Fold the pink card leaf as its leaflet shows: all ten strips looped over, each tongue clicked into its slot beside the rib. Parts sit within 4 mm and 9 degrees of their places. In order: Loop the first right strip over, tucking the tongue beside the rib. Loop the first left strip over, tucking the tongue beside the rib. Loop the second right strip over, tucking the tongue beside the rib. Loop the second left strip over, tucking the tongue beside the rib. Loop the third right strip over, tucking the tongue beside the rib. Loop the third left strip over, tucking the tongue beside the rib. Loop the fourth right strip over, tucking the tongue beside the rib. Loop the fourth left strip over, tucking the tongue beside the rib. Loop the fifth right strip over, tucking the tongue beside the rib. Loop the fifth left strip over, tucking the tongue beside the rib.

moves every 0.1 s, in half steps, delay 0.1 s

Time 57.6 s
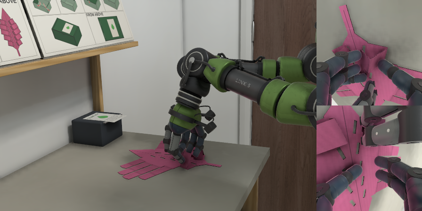C514 R504593507464570439465429439018t500481646i512516647m488516647e604540520 L512592496504595532428525435024t500521645i512480647m488480646e578544425

Rt500485503 L503504501497500504500
hold
hold
Rt500485503
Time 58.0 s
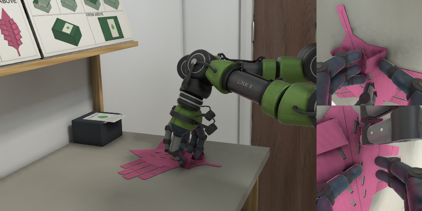C514 R504593507464570438465429439018t500481646i512516647m488516647e604540520 L512593496503595531428523435024t500521645i512480647m488480646e579544425

Lt500500501
hold
hold
Rt500486503 L502502499
hold
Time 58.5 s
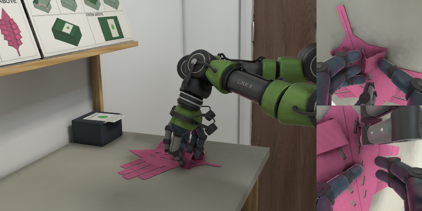C514 R504593507464570439465429439018t500482646i512516647m488516647e604540520 L512593496503595531428523435024t500521646i512480647m488480646e579544425

hold
hold
L500500500t500500499
Rt500486502 L503502501497500504500
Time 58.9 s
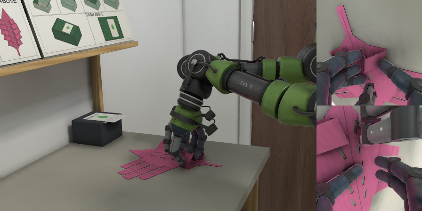C514 R504593507464570439465429439017t500482646i512516647m488516647e604540520 L512593496503595531428523435024t500521646i512480647m488480646e579544425

L504506505491500509500
L507510505488500512500
hold
L503506501497500504500
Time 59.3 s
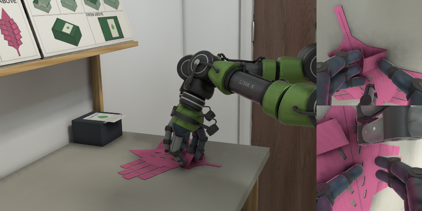C514 R504593507464570439465429439017t500482645i512516647m488516647e604540520 L513594496498597526427516434024t500521645i512480647m488480646e579544425

L499506498t500500501
Rt500486503 L498506496
L498506496501500497500t500500501
L498506496503500496500
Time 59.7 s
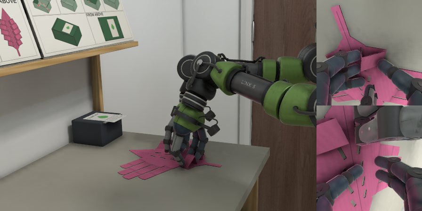C514 R504593507464570439465429439017t500482645i512516647m488516647e604540520 L512594496497597525426515434025t500521645i512479647m488480646e579544425

L502504499
L503502501i500503499m500501500
L505502502503500496500
Rt500487504
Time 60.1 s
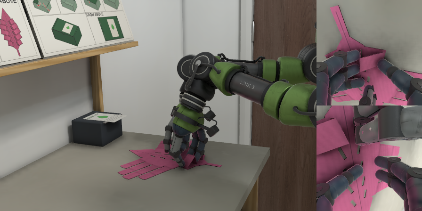C514 R504593507464570439465429439017t500482645i512516647m488516647e604540520 L512594496498596526427517434025t500521646i512478647m488479646e579544425

Li500503499
Li500503499
hold
Lt500498499
Rt500486503 Li500503499
R504508498 L503500501501502497500t500499500i500501500m500498500
R504506498 L503490501502502495500
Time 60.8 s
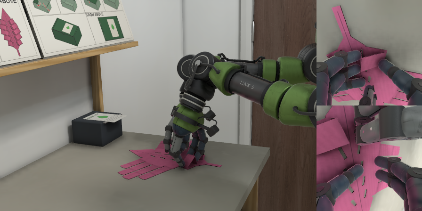C514 R504593507464570439465429439017t500483646i512516647m488516647e604540520 L512594496499596527427518434025t500522645i512480646m488480646e579544425

R502494499 L503482501503500492500t500499500
R496476500 L500476500504498489500i500499500
R499464512t500488502 L500472500505496487500t500500499
R515462535502494499500 L498472501506494486500
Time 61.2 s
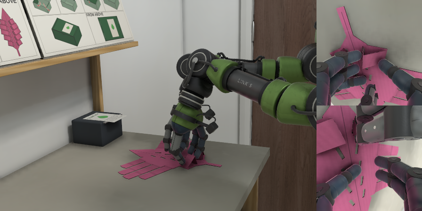C514 R504591507465571439465429439022t500477648i512516647m488516647e603540520 L513592496503596528427521435026t500522646i512480646m488478647e578544426

R532470562502486499500t500503498i500503500m500503500 L495474503508492485500t500499500m500501500
R547482588504480498500t500509498 L490480507511490481500t500499500
R551492602504476498500t500506498i500505500m500505500 L479488521513488476500t500501500
R552500608504474498500t500504499i500503500m500503500 L463496538516488472500t500493498i500507499m500506499
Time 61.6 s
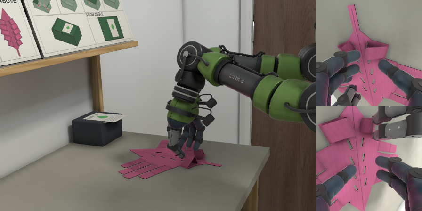C514 R508586516469571437468430436027t500474647i512518647m488518647e604540522 L512588497511594533433531433026t500521645i512479646m488479646e575544428

R549506605504474498500t500499499i500504500m500504500 L448502558517488472500t500498500i500502500m500502500
R542510597504476498500i500503500m500503500 L444506573518488473500t500495499i500504499m500504499
R536512583504480500500t500496500i500504500m500504500 L452512574521488474500t500485494i500512496m500513496
R527514560504482500500t500497500 L468522562521488474500t500499500i500502500m500502500
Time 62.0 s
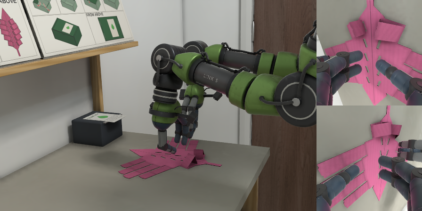C514 R518587537481573434479432430030t500476646i512523647m488523647e605539529 L503588508525586544446550432017t500517644i512483646m488483646e561539439

R520516537504486500500 L482532536523488473500t500490496i500509497m500508497
R511516519 L489538505524488475500t500508504i500495503m500495503
R506514508 L493534486521488479500i500495502m500495502
L497520484514492489500
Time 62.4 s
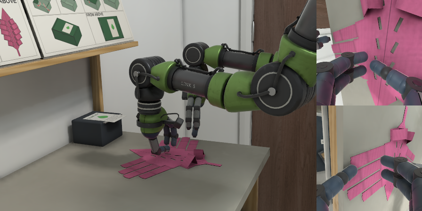C514 R521590544486574434484433428035t500473646i512525647m488525647e604539530 L500593514534575557460567437008t500512643i512488645m488488645e556537440

hold
R502500499 Lt500507502
Lt500509503
Lt500510503
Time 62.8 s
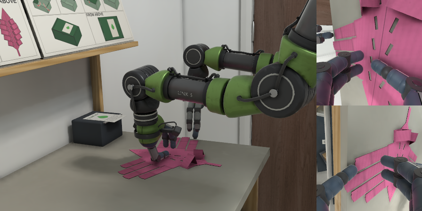C514 R521591544486574435484433427035t500473646i512525647m488525647e604539530 L499594513535570562464571439011t500511643i512484646m488484647e556538439

Lt500512504
Lt500513504
R501498497 Lt500514504
R500498496 Lt500515504
Lt500516504
Lt500517505
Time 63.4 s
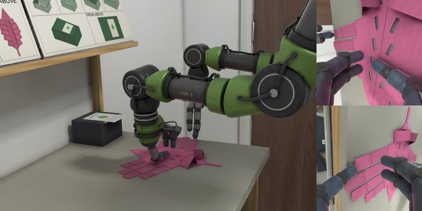C514 R521591543486574435484433427035t500473646i512525647m488525647e605539530 L499594513535570562464571439012t500513644i512484647m488484647e556538439

Lt500518505
R500498500 Lt500519505
hold
R497504495 Lt500520504
R497512488 L505510496t500521504
R496510487 L505510497
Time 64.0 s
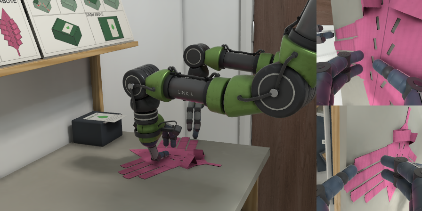C514 R521591543486574435484433427035t500473646i512525647m488525647e604539530 L499594514535570562464571439013t500514644i512484647m488484647e556538439

R498504486 Lt500522504
L507512497
R499496494t500499500 Lt500522504
R500484496 L507514497
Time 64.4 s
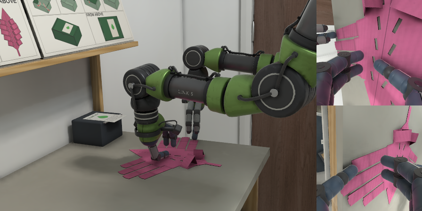C514 R520592541486575435485433427034t500474646i512525647m488525647e604539530 L499593514535570562464571439015t500516645i512484647m488484647e556538439

R499468494 Lt500522505
R499464494
R499472494 Lt500523505
R498486492t500502500
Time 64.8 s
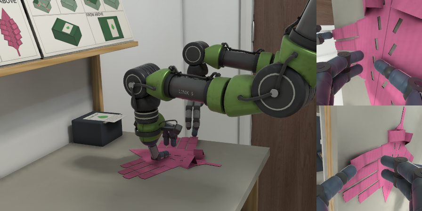C514 R520587541485575435484433427036t500472646i512525647m488525647e604539529 L500593514535571562464571439016t500516645i512484647m488484647e556538439

R498498487
R498498487 Lt500523504
R499496489
R502494504 Lt500524504
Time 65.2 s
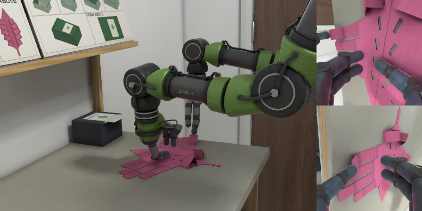C514 R520586539485574435484433427034t500474646i512525647m488525647e604539529 L500593514535571562464571439016t500516645i512484647m488484647e556538439

R504496518
R505516524
R503538521
R503538512t500499500 Lt500525504
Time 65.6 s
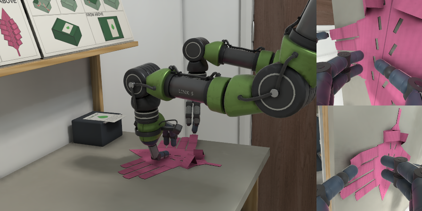C514 R521587542486574435485433427034t500474646i512525647m488525647e604539530 L500593514535571562464571439016t500517645i512484647m488484647e556538439

hold
R500506500
hold
Lt500525504
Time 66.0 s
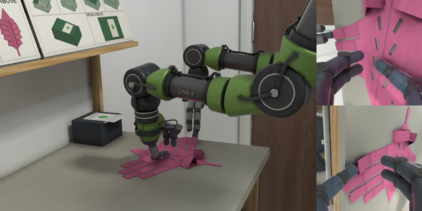C514 R521591543486574435484433427035t500473646i512525647m488525647e604539530 L500593514535571562464571439016t500517645i512484647m488484647e556538439

Lt500526504
hold
R500500500
R498500501
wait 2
Lt500526504
hold
Lt500527504
R500500496
R497504490
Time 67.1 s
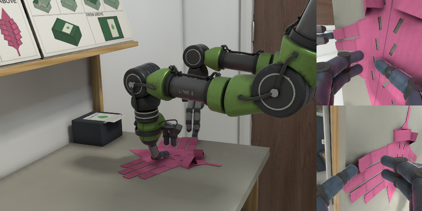C514 R521591543486574435484433427035t500473646i512525647m488525647e604539530 L500593514535571562464571439016t500517645i512484647m488484647e556538439

R498502486
R498496486
R497484490
R497474490
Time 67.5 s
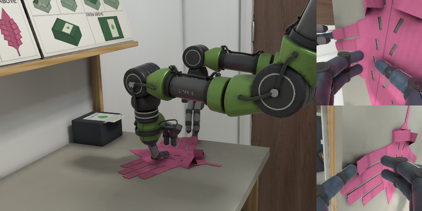C514 R520591541486574435485433427035t500473646i512525647m488525647e604539530 L500593514535571562464571439017t500517645i512484647m488484647e556538439

R498466487
R498460481499502503500 Lt500528505
R497456475501506506500
R497452470498508510500
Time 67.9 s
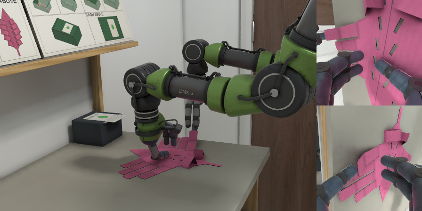C514 R520586539485574435484433427035t500473646i512525647m488525647e604539529 L500593514535571562464571439017t500517645i512484647m488484647e556538439

R496450464496510511500 L505518496t500527504
R493448459494508510500
R490454452492504506500
R486458444488500503500 L505516496
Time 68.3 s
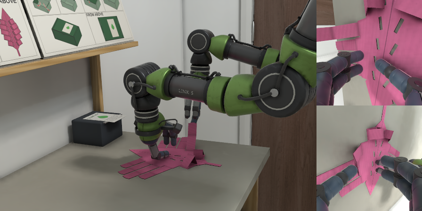C514 R519576532476572435485431429035t500473646i512525647m488525647e608541526 L500593514535571562464571439017t500518646i512484647m488484647e556538439

R486468443487498500500 Lt500527503
R486476444484496499500
R490490456484496499500 L503514496
R494512474484496499500
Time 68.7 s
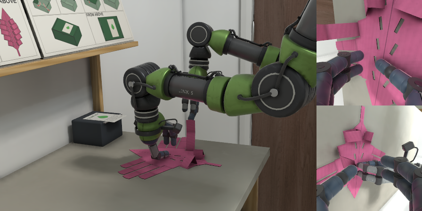C514 R517571524476567430486426434035t500473646i512525647m488525647e607540525 L500593514535570562464571439017t500518646i512484647m488484647e556538439

R496528487487494500500 Lt500526503
R495540489490494498500 L503512496
R491542486493496499500
R489542481 L502512495t500525503
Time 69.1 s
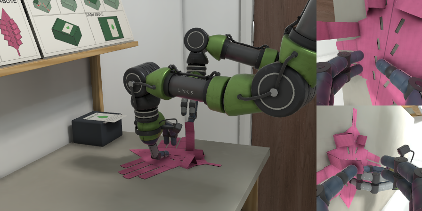C514 R515575520480561423487421440035t500473646i512525647m488525647e605540526 L500592514535570562464571439019t500519646i512484647m488484647e555538439

R488534479502500499500 Lt500524503
R490520480517502498500
R494508483531504496500 Lt500523503
R498502486540504496500
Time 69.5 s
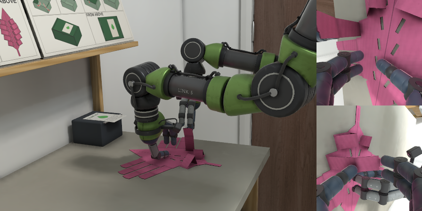C514 R513581517480564426487423437035t500473646i512525647m488525647e605540524 L500592514535570562464571439019t500519646i512484647m488484647e556538439

R498500487542504495500 Lt500522503
R498500487542504495500
R498502487542502495500
R498504487543502497500 Lt500521502
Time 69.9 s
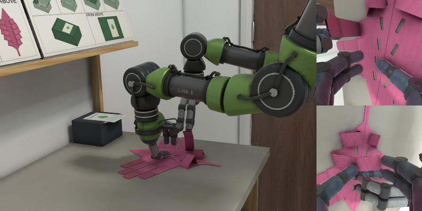C514 R513581515481581445483442421035t500473646i512525647m488525647e605540520 L500592514535570562464571439019t500519646i512484647m488484647e556538439

R498504487543502497500
R499506489543502497500
R499506489541502498500 Lt500521503
R499510489541502498500 Lt500520503
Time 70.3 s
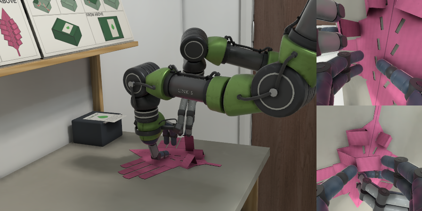C514 R513582514482593468481464409035t500473646i512526647m488525647e604540515 L500593514535570562464571439019t500519645i512484647m488484647e556538439

R500514491538506500500
R505524496526512503500 Lt500520504
R507532501512516507500
R509538509497518512500 Lt500519504
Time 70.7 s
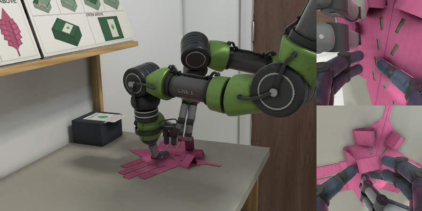C514 R513585513481597488476483404035t500473646i512526647m488525647e605540513 L500593514535570562464571439018t500519645i512484647m488484647e556538439

R510536511494518512500
R506530508499516507500
R504520503505510502500
Lt500518503
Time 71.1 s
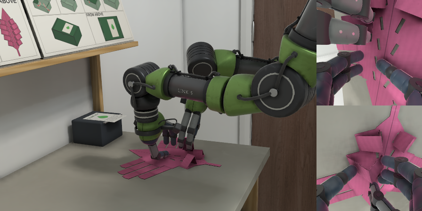C514 R514591515474596489468481407035t500473646i512526647m488525647e608541513 L500593514535570562464571439019t500519646i512484647m488484647e555538439

R500504500502502499500
hold
Lt500517503
hold
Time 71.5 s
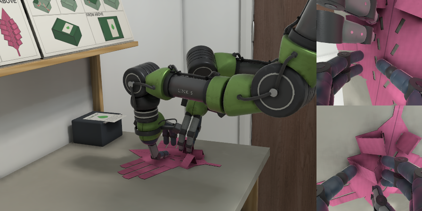C514 R514592515475596491466482407035t500473646i512526647m488525647e608541513 L499593514535570562464571439018t500519646i512484647m488484647e555538439

hold
Lt500517504
R502500499t500501500 L503510496
R502502499 Lt500516504
hold
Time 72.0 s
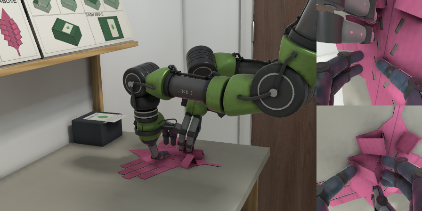C514 R514592515475596491466482408035t500474646i512526647m488525647e608541513 L499593514535570562464571439018t500518646i512484647m488484647e555538439

hold
Lt500516503
hold
R502500499502500499500
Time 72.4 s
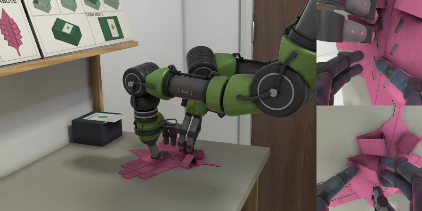C514 R514592515475596491466482407034t500474646i512526647m488526647e608541513 L499593514535570562464571439018t500518646i512484647m488484647e555538439

R500504496512500497500
R497510490521500492500
R497510490521500492500t500499500
R499506494513500496500 Lt500515502
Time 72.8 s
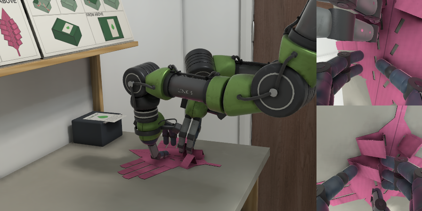C514 R514593514478598500466492406035t500474646i512526647m488526647e606540511 L499593514535571562464571439018t500518646i512484647m488484647e555538439

R500504500
hold
R502504504
R503504505
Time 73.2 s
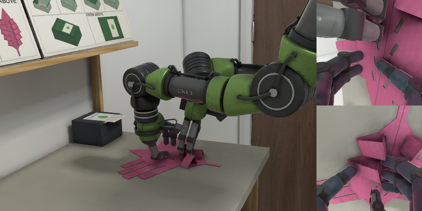C514 R514594514479598502466494406035t500473645i512526647m488526647e605540511 L499593514535570562464571439018t500518645i512484647m488484647e555538439

R502502504t500501500
R500500500498500501500
R501500497496500502500 Lt500515503
R501500497492500502500
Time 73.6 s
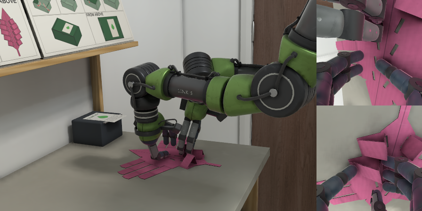C514 R514594514478598501466494406036t500473645i512526647m488526647e605540511 L499593514535570562464571439018t500518645i512484647m488484647e555538439

Rm500498499
hold
R501502497498500501500m500498499 Lt500514503
hold
Rt500502500
Rt500501500i500501500m500500499
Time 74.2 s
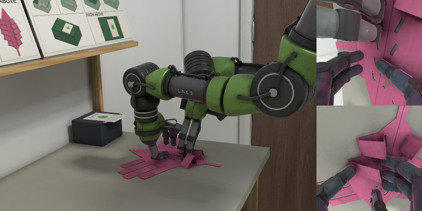C514 R514594514477597499466491406036t500472646i512526647m488526646e606540512 L499593514535570562464571439018t500518645i512484647m488484647e555538439

R499496498496500500500m500501500 L503506496
R499488498489500501500t500500499 L503502496
R499478498485502501500i500501500 L499486503
R500472500483502502500 L495468504t500513503
R501470502483502502500t500499501 L483462484498506501500
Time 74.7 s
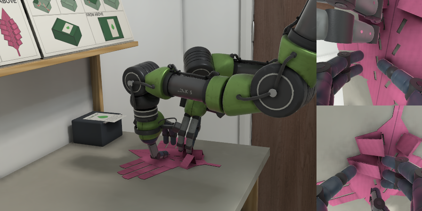C514 R514591514477597492465484408037t500473645i512527647m488527646e606541513 L499591514535571561465571439026t500527648i512484647m488484647e555537439

R499472503483502502500t500501501i500498500m500498501 L472466456498512501500i500498500m500498500
R495476504479504501500t500505499i500495498m500496499 L461476423498518501500t500493498
R488482503472506502500t500502500i500497500m500498500 L454486405496522502500t500492497i500496500m500496500
R472492502468506502500t500505500i500495500m500495500 L453496394496524502500
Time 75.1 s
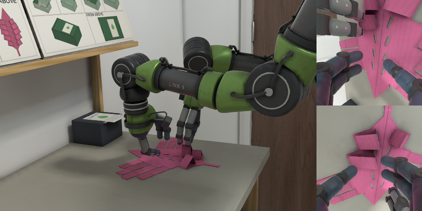C514 R513587514476595482464474410032t500475645i512524646m488524646e606541514 L494586506539571558460570441028t500527647i512482647m488482647e553537438

R456500501464506504500 L454502391496526502500t500499499i500496500m500496500
R438508492463506507500t500504500i500495500m500495500 L461508397497524504500i500496500m500496500
R430512483463506507500t500505500i500495500m500495500 L466510407497522504500t500502500i500496500m500496500
R439522479464504508500t500504499i500497499m500497499 L476514427497520504500t500503500i500497500m500497500
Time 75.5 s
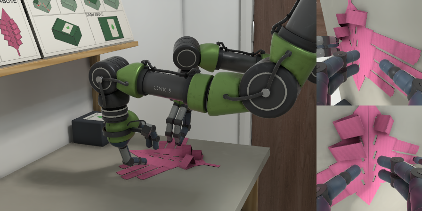C514 R503588513472588461462452421022t500480645i512519646m488519647e598538517 L485587485547573550450569447031t500524646i512477647m488477647e548536433

R456530481462504509500t500514495i500490497m500490497 L484514448496518502500t500502500i500498500m500498500
R483538497462504509500t500502499i500498499m500498499 L492516470496512502500
R503536512463504511500t500509497i500492498m500492498 L498516486
R512526516473502509500t500494503i500503502m500503502
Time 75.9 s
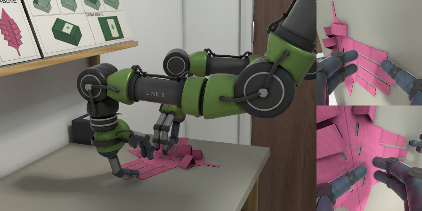C514 R497593510467577445463436433009t500487643i512513645m488514645e595536520 L482590478550574545445567451034t500526646i512475647m488475647e546535432

hold
Ri500505502 L502500499
R504506500t500492503
Rt500491503
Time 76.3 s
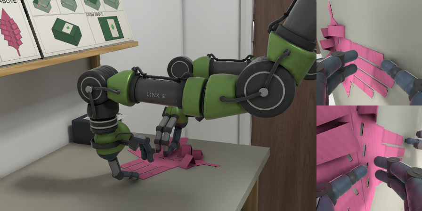C514 R498594512465570438465429439010t500488643i512516647m488516647e597537522 L483591478550574545445567451034t500526646i512475647m488475647e545535432

R505506497t500490504
R508504489t500489504 L503492501
R510500480t500488504 L503482496
R518502463t500487504 L508474485
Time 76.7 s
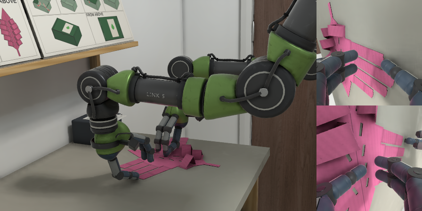C514 R498594511464570439465429439012t500487644i512516647m488516647e598537522 L482590478550574545445567450034t500526646i512475647m488475647e546535432

R521504452t500487504 L512474470
R524506453t500488503 L515488462
R520508459t500488503 L516506459
R515512480t500488503 L512520470
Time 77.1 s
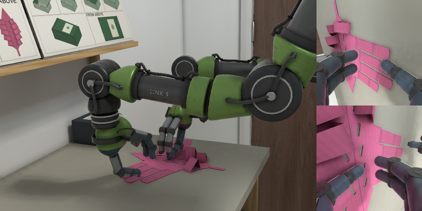C514 R501593504464571439465429439015t500484645i512516647m488516647e601539519 L484587472550574545445567450034t500526646i512475647m488475647e549537429

R509514496 L507524481
R508516503 L503518492
hold
Rt500486503
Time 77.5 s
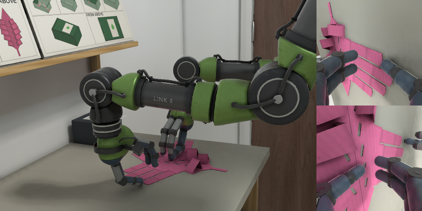C514 R501594504464570439465429439013t500486645i512516647m488516647e601539519 L485591470550574545445567451034t500526646i512475647m488475647e550537428

Rt500484504
hold
Rt500483504
Rt500482504
Rt500481504 L501498502
L501496502
Rt500480504
R506512499t500480504
